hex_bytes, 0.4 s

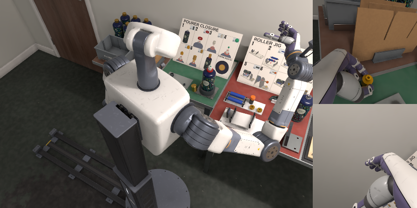R 449 620 867, -63 -13 77, 77 5 64, 96, tips 15 -12 123, 21 106 124, 4 106 125, -13 107 122, -28 104 102. L -55 1193 1228, 43 68 60, 81 0 -58, 10, tips 15 -29 124, 15 -64 125, 6 -43 73, -10 -40 65, -21 -39 59. Base. Camera 2012, -5 78 63, 100 6 0

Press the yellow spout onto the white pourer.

8008008008008008000008008008008008008008008008008008008008008008008FC88E7447EB7FF814FFF8007CA7F17FF8377F08017FE7E28018007E380B7F27E4800800800
